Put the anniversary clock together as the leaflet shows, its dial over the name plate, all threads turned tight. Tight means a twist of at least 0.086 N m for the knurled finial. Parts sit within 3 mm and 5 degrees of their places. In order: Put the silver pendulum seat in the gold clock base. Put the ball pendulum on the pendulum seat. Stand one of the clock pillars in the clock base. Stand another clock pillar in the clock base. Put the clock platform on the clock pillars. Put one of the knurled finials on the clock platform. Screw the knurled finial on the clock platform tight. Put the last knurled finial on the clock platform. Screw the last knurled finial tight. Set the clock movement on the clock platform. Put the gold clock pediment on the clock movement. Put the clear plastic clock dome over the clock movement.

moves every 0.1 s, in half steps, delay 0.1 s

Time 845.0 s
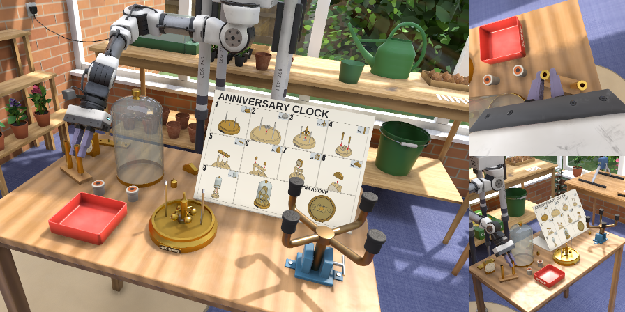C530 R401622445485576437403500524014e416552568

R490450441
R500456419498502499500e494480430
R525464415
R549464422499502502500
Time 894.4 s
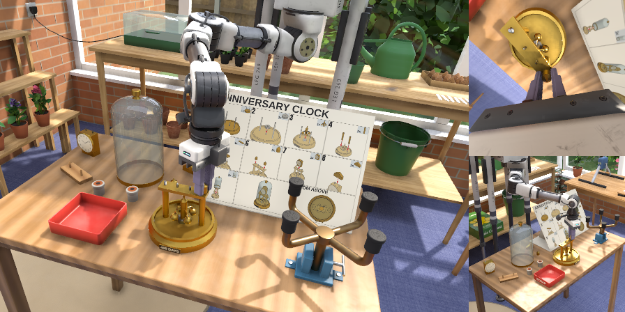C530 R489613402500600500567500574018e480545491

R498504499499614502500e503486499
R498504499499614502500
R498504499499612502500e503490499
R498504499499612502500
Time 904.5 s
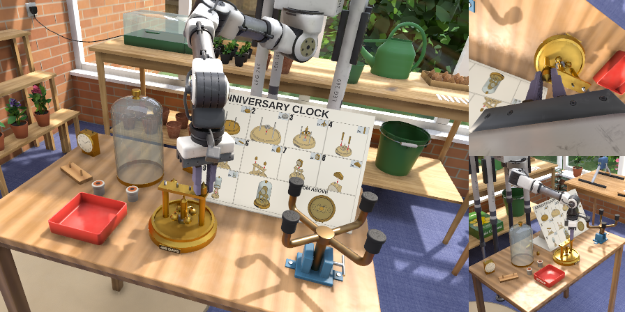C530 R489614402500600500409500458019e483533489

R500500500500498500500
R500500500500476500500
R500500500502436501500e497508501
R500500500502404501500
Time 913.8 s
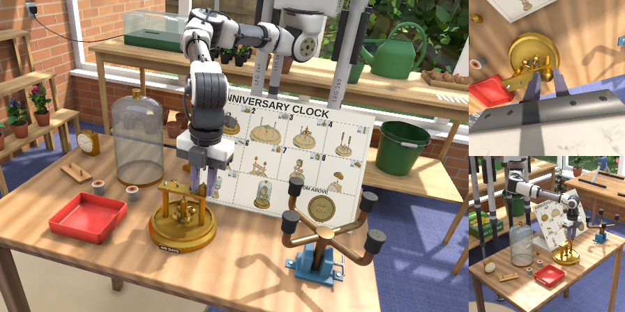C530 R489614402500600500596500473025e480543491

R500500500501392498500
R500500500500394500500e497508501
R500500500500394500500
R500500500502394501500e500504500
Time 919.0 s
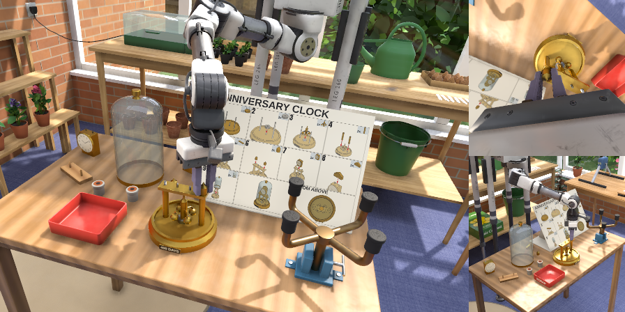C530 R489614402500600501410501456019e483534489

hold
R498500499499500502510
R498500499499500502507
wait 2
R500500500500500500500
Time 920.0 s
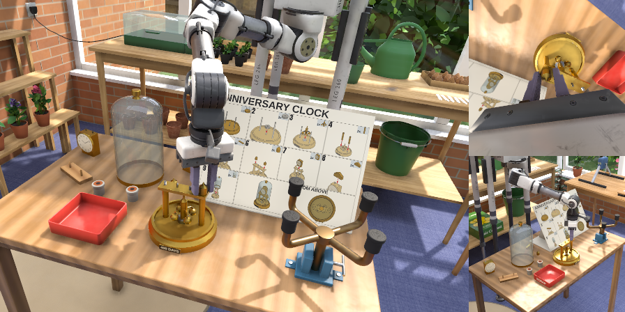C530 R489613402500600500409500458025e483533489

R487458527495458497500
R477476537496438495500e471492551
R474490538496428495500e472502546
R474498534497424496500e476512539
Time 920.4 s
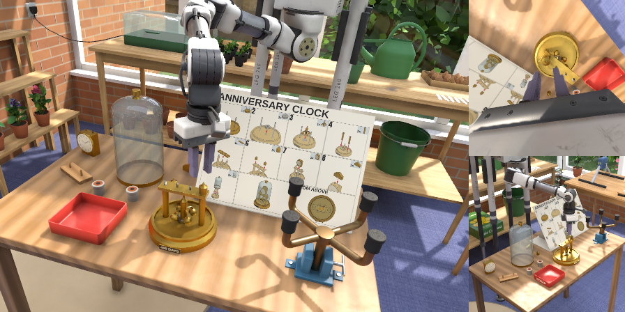C530 R486604407502600498423500436032e479530496

R473504531498424495500e479518534
R473508531499426493500
R473512531499426493500
R474514529499424493500
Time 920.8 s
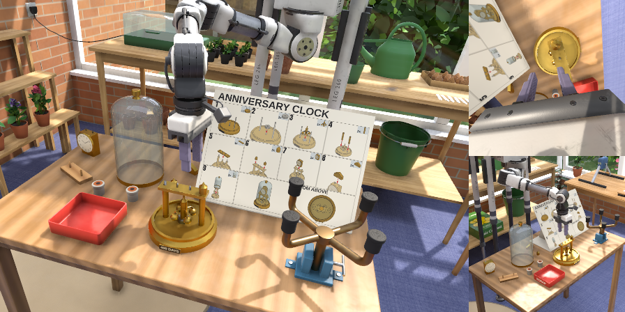C530 R481604414507600498468500405041e475533504

R475516527500426491500e488526516
R475520527502426492500e493524505
R476524530505426491500e495528502
R478526531506428490500e496528500
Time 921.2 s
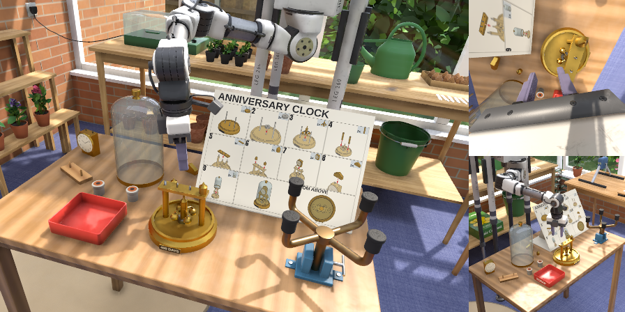C530 R476607420513599503522500402041e472539507

R480528532507430488500e497528496
R482530531509432489500e500526491
R484530532511434488500e503524486
R487530532515440490500e506520481
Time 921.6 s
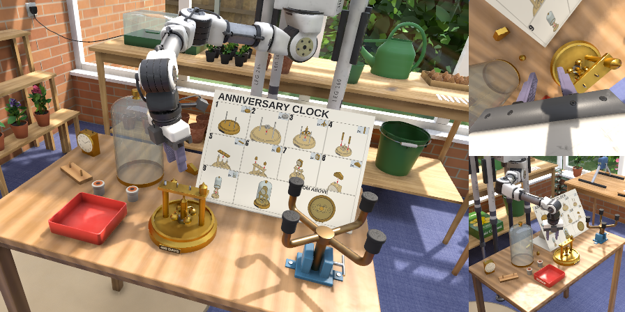C530 R471613426516598514567500426041e471545507

R487530532514444492500e505518482
R488530530516448493500e507516479
R489532531517452494500e508512482
R492532530519456495500e509512480
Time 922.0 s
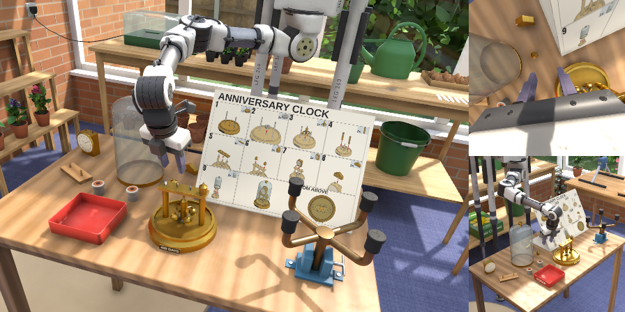C530 R469620433514594531591500460041e472549503

R492530530518458496500e507512483
R492530530518462496500e507512483
R495530529519466499500
R497528526519470499500
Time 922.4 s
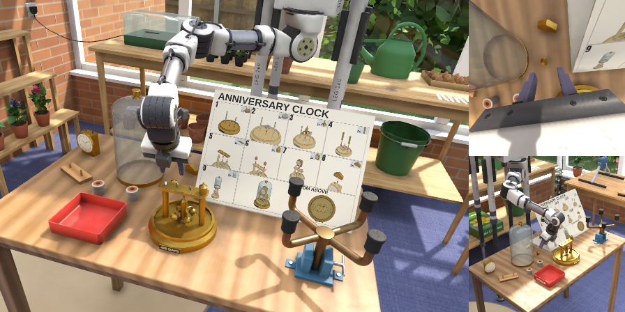C530 R467626440505589546599500489041e474552499

R497524521516476500500
R497518517511482501500
R501514510508488502500
R500508504
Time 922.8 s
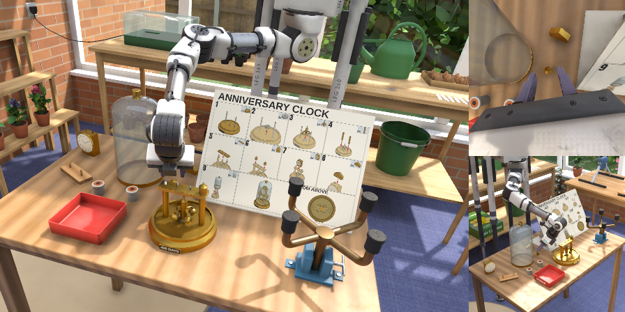C530 R467632444496583556600500508041e475554497

hold
hold
hold
R500500500
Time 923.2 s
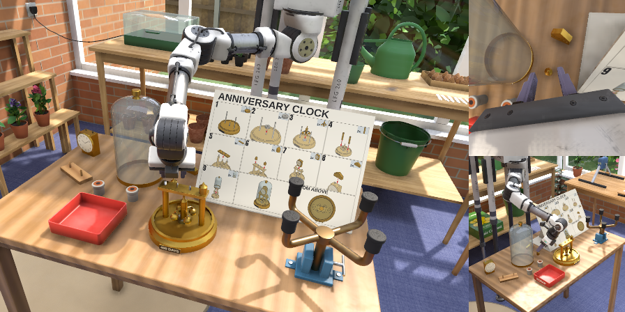C530 R466633445494582557600500510041e475555496

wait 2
R501518507
R500534516
R501540519
R499534513500498500460e498510503
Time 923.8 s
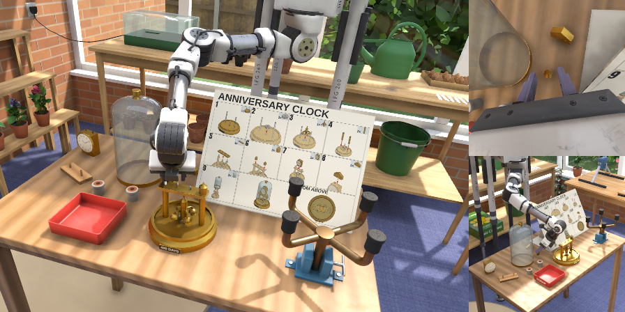C530 R466637447494582557600500510041e475557497

R500524509
R500514504
R501506503
hold
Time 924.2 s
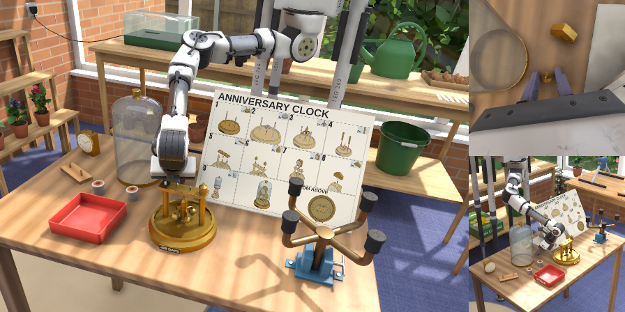C530 R467642449494582557599500511024e475558498

hold
hold
R498476495500496500500
R498454487500490500500
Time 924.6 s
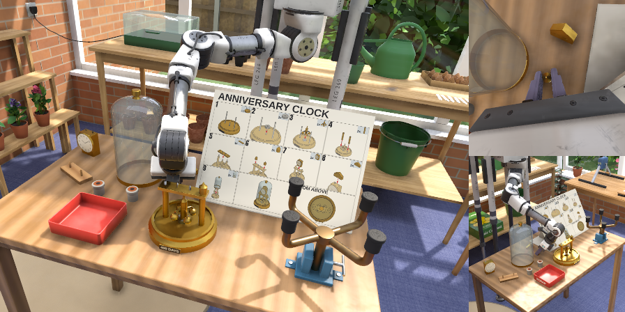C530 R467641449494582557599500511018e474558498

R496444475500480500500
R496448463501470498500
R494452458502462501500
R493454459502460501500e516466477
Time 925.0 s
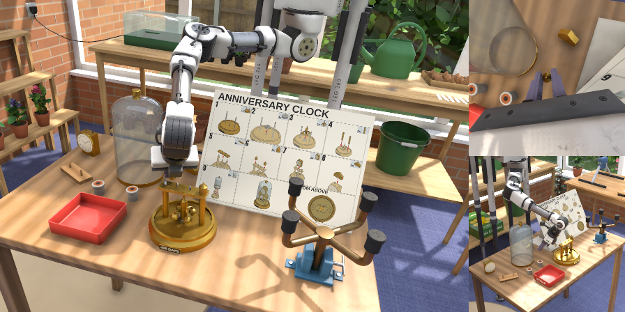C530 R466630443485582555596500528018e476553496

R494456462500462500500e515462478
R494458462500462500500
R494460462500462500500
R494462462500462500500
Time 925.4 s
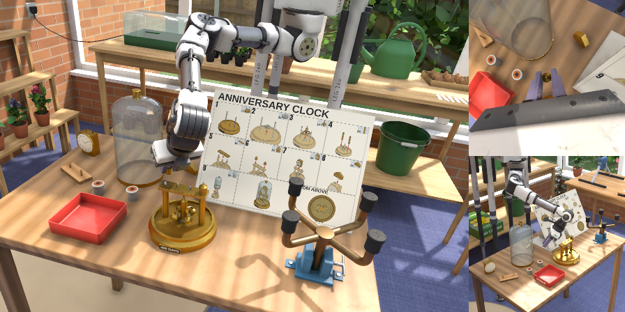C530 R464621435469582549584500554018e479546492

R495464465500462500500
R496466466500462500500
R496468463500462500500
R497472461500462500500e508472498
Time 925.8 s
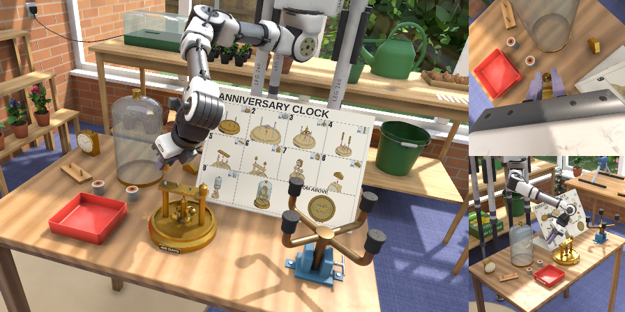C530 R463614427457582538566500575018e480541491

R498474462500462500500
R498476462500462500500
R498480462500462500500
R498486462500462500500
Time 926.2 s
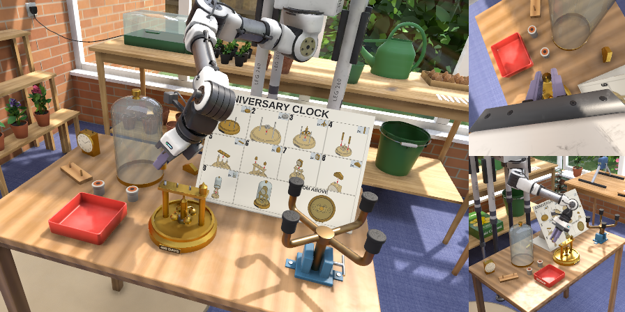C530 R462608419448582525543499590018e481536490

R500492463500466500500
R502498469500472500500
R502502476500480500500
R502504485498486499500e501498498
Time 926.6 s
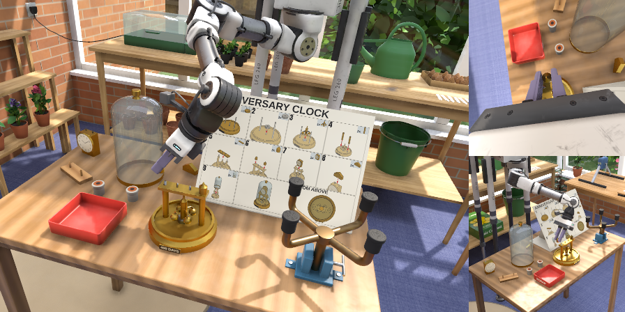C530 R462607412444582513521499598018e482535490

R500504491e503494499
Re502494501
hold
hold
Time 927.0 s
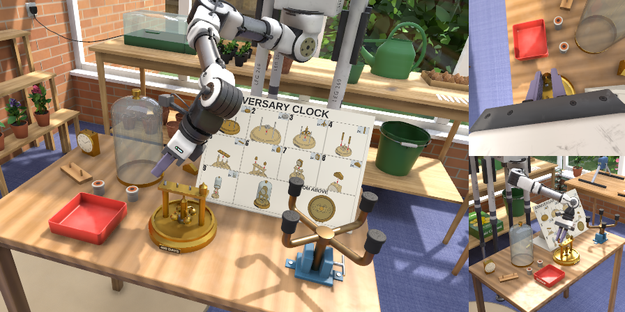C530 R462608410444582509517500599018e482534490

hold
R512506491
R521512482
R519516483
R508516493
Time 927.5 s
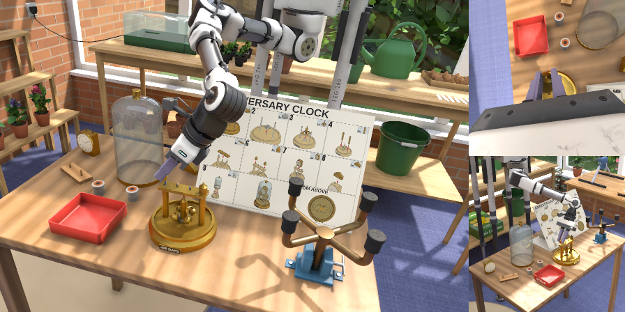C530 R465609408444582510517500599018e483535488

R500514500
R500512500
R498508499
hold
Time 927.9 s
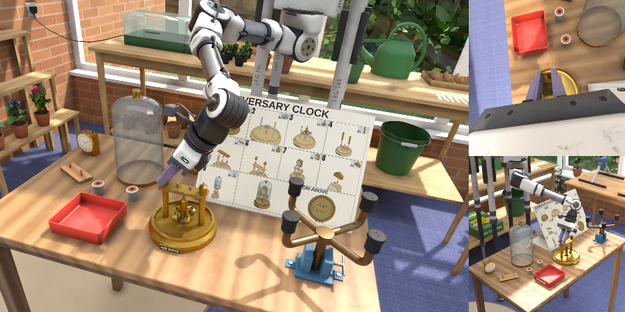C530 R466612408444582510517500599018e484537487

hold
R498502499500498500511
hold
hold
hold
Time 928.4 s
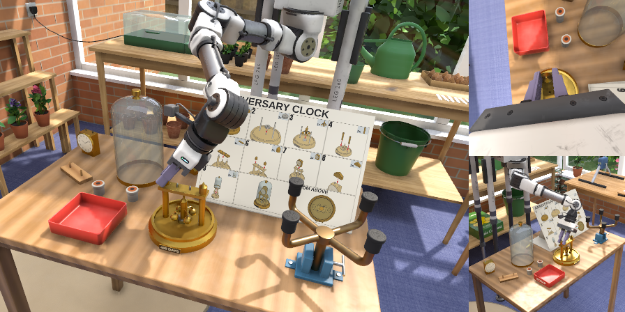C530 R466612408444582509516500599028e483537487

R500500500
hold
R501498498500500496500
R503496499498500487500
R502496501495500476500
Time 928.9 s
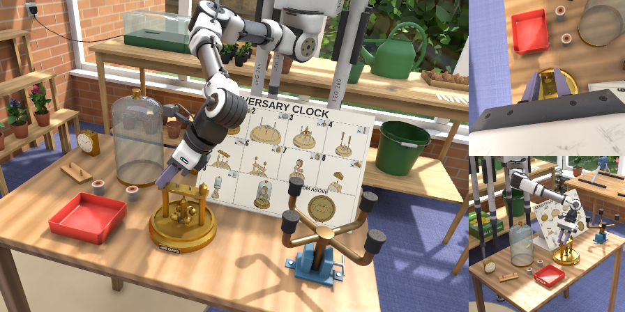C530 R466612407446584509516500599029e483537487

R502498501495500468500
R503500499496500463500
R504502497495500460500
R504502500494500462500e483518522
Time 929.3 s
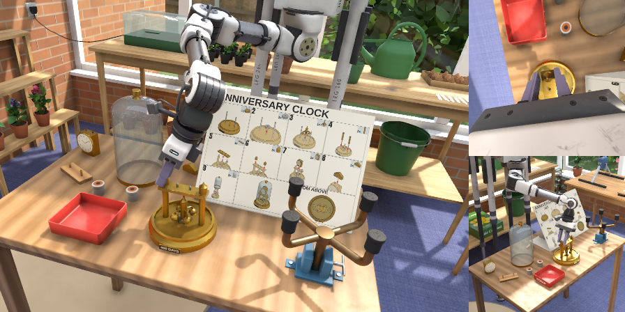C530 R466611407467594506516500599029e480540492

R504502500493500464500
R503500499495500468500
R503502499497500473500
R502502501497500480500
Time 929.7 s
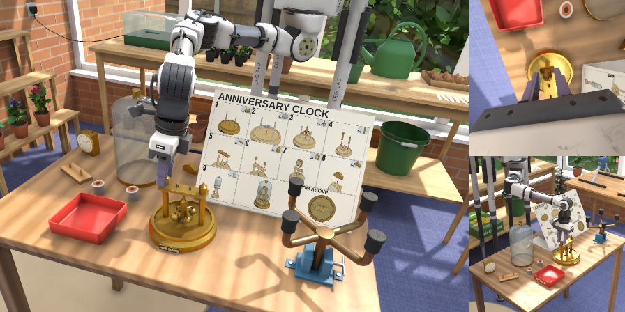C530 R467612407491600502516500599029e477544495

R502502501497500489500
R500500500498500495500
hold
R500500500501500498500
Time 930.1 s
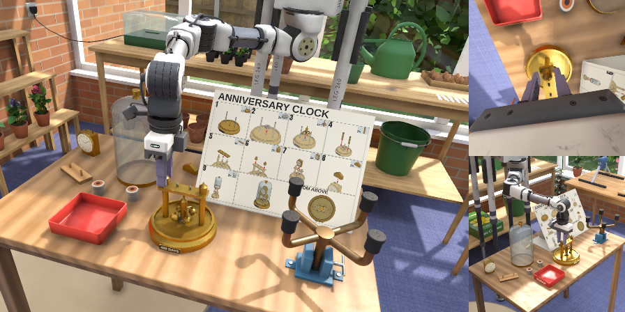C530 R467612407499600500516500599029e476547496

hold
hold
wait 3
R502504501498502499496
R503508499
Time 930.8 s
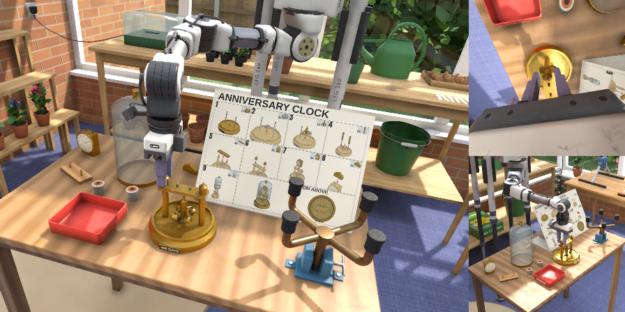C530 R467612407500600500516500599029e476547496

hold
R502502501500492500500
R500500500500454500500e500498500
R500500500502412501500
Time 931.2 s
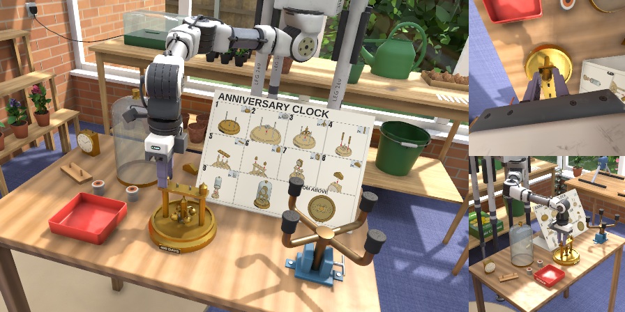C530 R468613407500600500511500599025e475548497

R500500500502390501500e501502498
R500502500500394500487
R500500500500432500500
R500500500500472500500
